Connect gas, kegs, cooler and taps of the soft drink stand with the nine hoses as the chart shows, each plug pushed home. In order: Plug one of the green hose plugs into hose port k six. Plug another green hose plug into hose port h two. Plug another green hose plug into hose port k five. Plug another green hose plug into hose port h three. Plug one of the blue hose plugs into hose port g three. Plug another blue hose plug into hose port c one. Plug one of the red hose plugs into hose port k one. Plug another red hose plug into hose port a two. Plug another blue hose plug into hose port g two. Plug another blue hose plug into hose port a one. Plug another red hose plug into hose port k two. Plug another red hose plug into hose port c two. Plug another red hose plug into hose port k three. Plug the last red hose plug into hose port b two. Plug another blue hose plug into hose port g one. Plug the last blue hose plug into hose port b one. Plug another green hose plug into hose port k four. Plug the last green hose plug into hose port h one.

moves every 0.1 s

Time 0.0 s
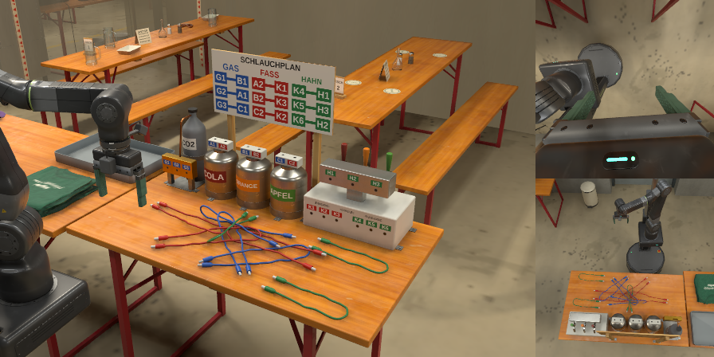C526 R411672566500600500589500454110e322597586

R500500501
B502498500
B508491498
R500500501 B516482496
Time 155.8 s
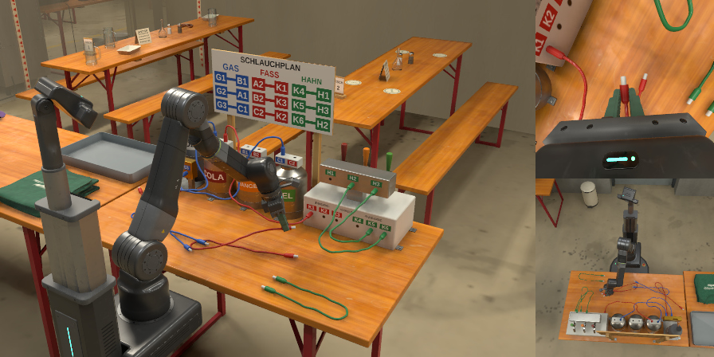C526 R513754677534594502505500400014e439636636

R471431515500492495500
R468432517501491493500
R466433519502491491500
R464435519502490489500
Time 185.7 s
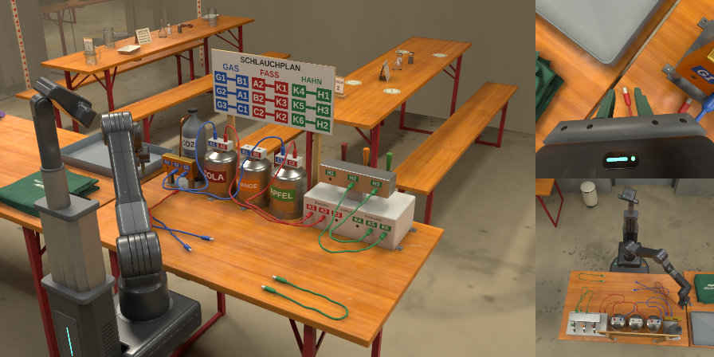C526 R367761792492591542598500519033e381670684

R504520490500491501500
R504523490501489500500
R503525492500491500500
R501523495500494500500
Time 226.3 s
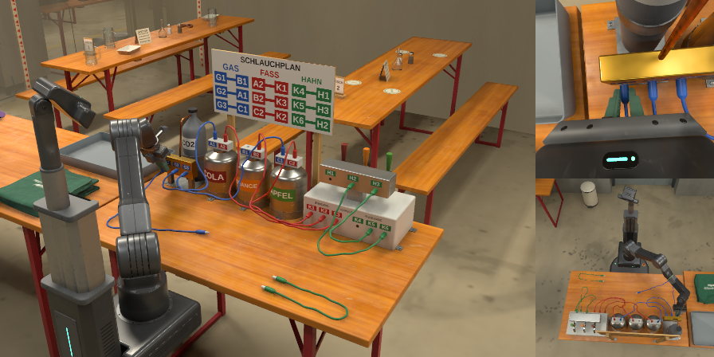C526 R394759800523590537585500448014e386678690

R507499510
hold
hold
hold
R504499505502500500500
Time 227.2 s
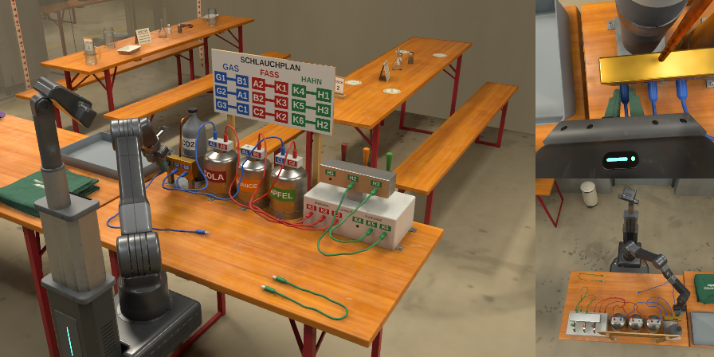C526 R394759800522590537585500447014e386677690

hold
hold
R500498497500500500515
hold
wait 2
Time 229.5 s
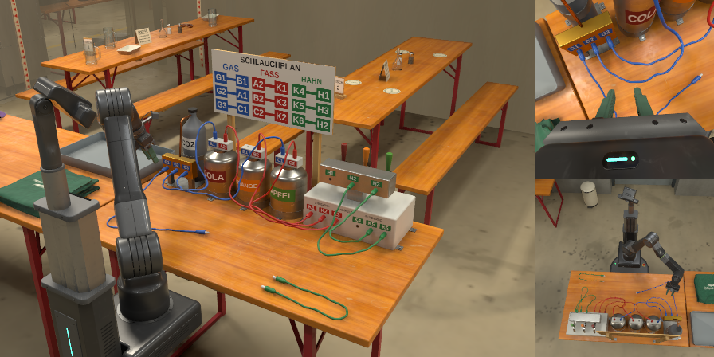C526 R392728754529592526565501424034e390640652

R534499444498522501500
R537503446498523501500
R540506449498523500500
R542510451499523499500
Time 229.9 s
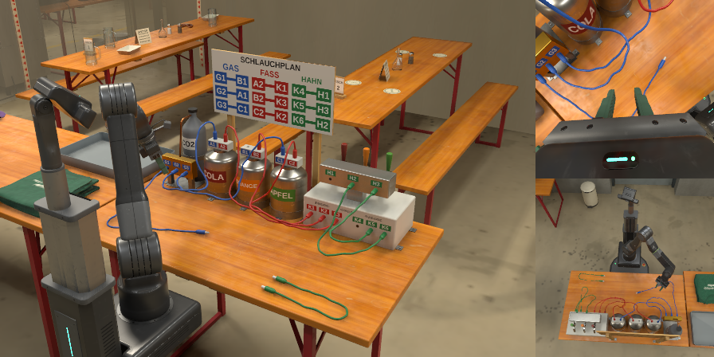C526 R406729730534593514537501407034e397633639

R544515454499522498500
R546519457499521498500
R546527463500520498500
R544534470500519498500
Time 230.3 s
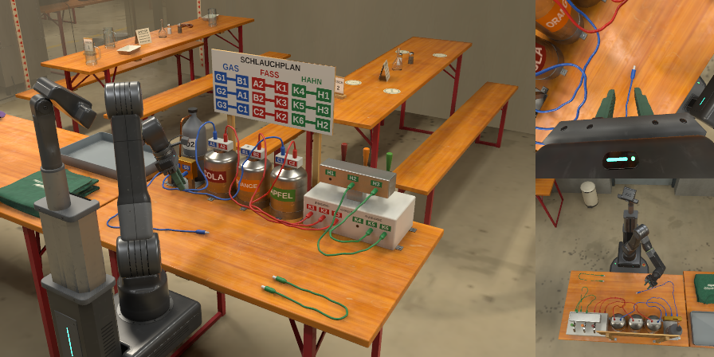C526 R427737710539592501503500400034e402631634

R538541480500517498500
R531544490500514497500
R520540498500510498500
R511530502500506499500
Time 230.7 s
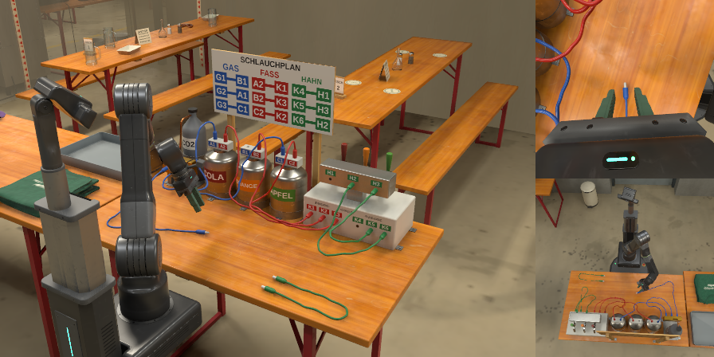C526 R440753704541591492483499401034e405636647

R505516502
hold
hold
hold
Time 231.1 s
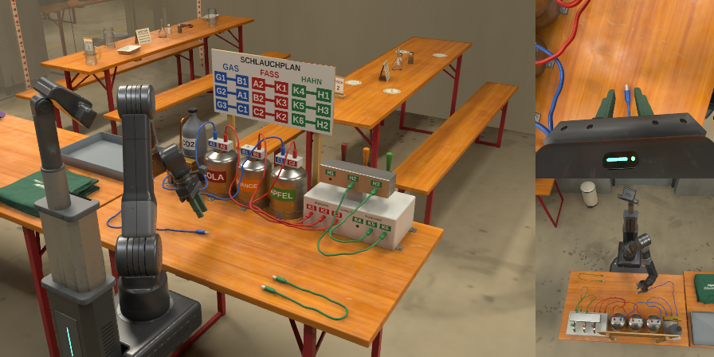C526 R442759705541591491480500402034e406638651

R497507499
R495516498
R494523498500499500500
R494525498501499500500
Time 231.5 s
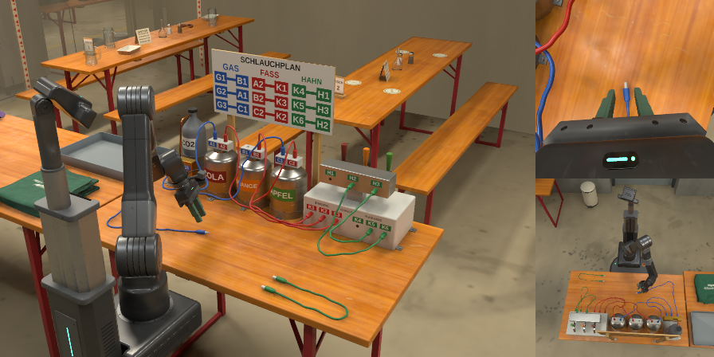C526 R440765705542591491480500402034e405640655

R496525498
R498524498
R499519499500499500500
R500513499
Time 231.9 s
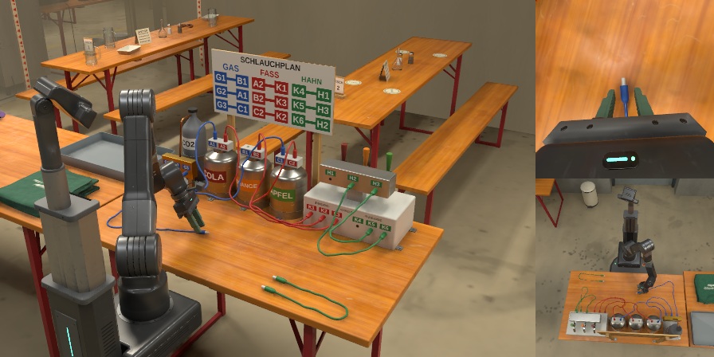C526 R439775705542590492481500402034e404645662

R500508499
R500505499
R500502499
hold
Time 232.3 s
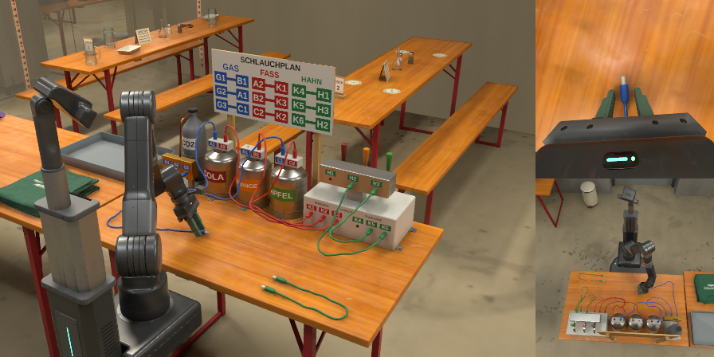C526 R439778705542590492481500402034e404646664

hold
R500499499500500500466
hold
hold
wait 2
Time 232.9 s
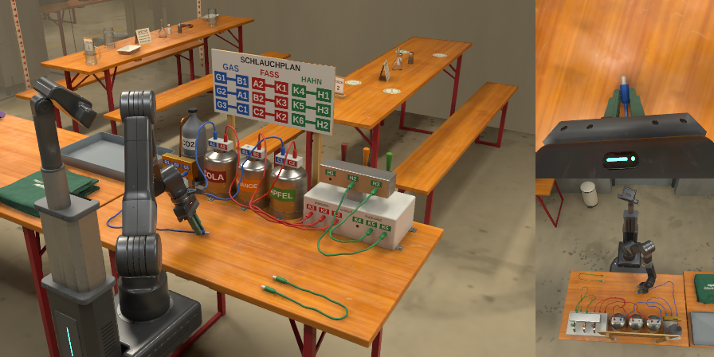C526 R439778705542590492481500402014e404646664

hold
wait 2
R501489499
R501477500501501500500
R502464501503505503500
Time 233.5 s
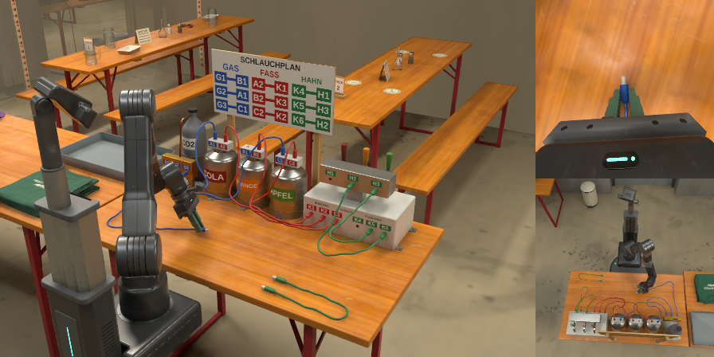C526 R439774705542591492481501402014e404644661

R504456502506510507500
R507450505509515511500
R511448509512518513500
R514450513514520515500
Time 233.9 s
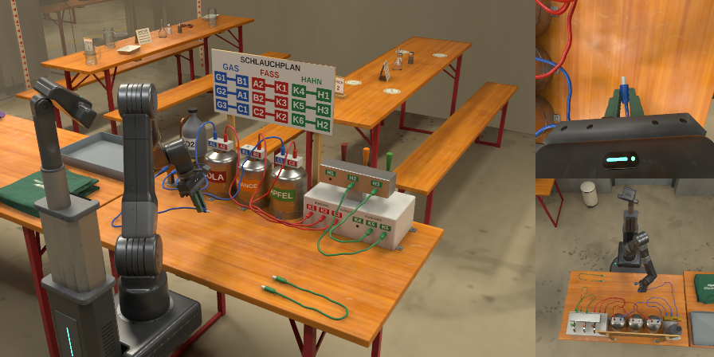C526 R441756707530595496465508407014e409634644

R516453516516520516500
R518456520517520516500
R520459522518520515500
R522462525519520515500
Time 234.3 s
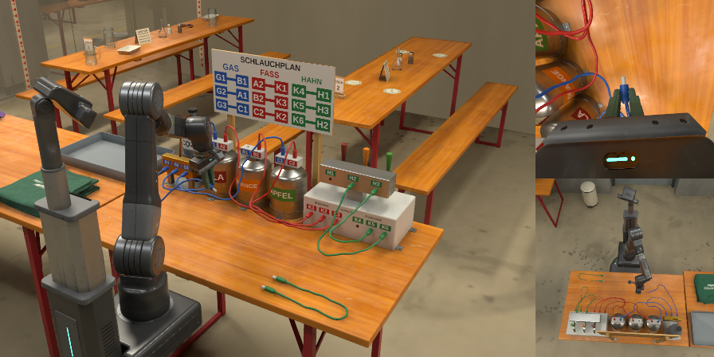C526 R449735716507598517433517428014e414630632

R522463527521520515500
R523464529522519515500
R524466532522518514500
R525468535522518514500
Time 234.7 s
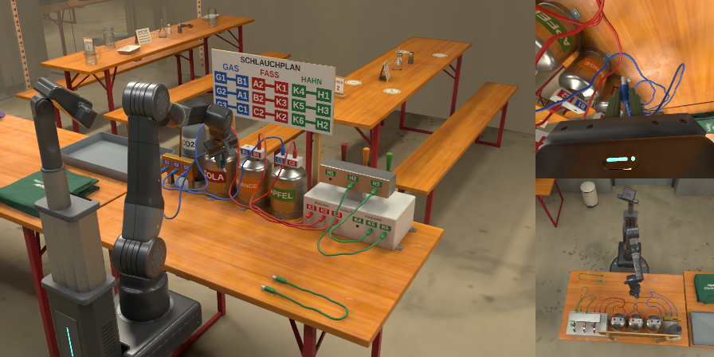C526 R459720728495588547412519456014e418630628

R526470538523518513500
R526472541523517512500
R526474544523516512500
R525478548523515511500
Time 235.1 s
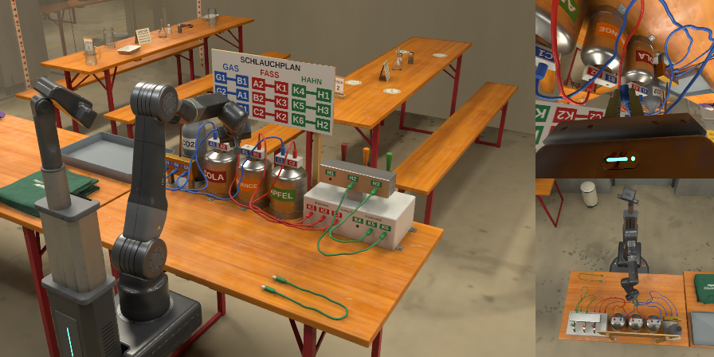C526 R469709743496570571403512482014e423631632

R524484551522515509500
R519494550518512507500
R513504545514508506500
R506512531508504503500
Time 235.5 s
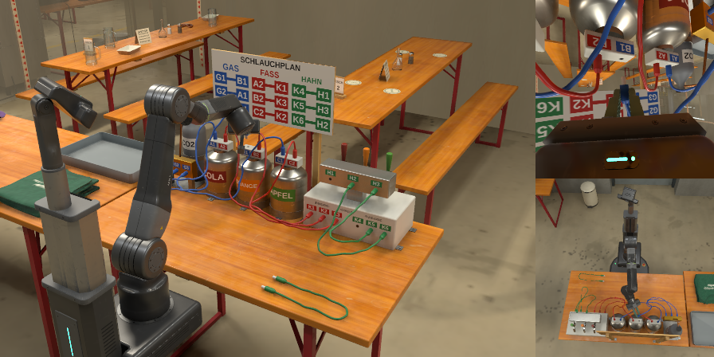C526 R479704765503547588400502503014e430637644

R501515516
R499509506
R499504501500500500500
R499500499
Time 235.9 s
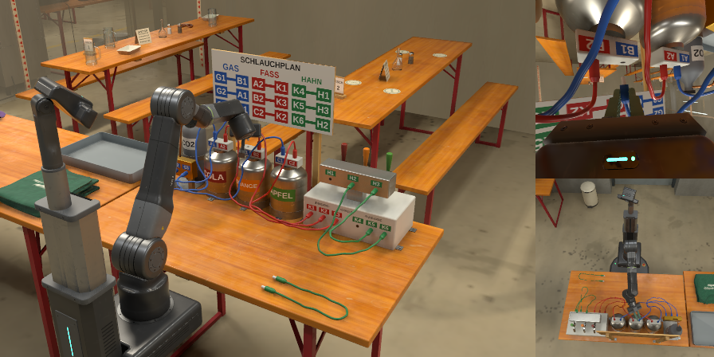C526 R481709772505543590400500505014e432640648

hold
hold
hold
hold
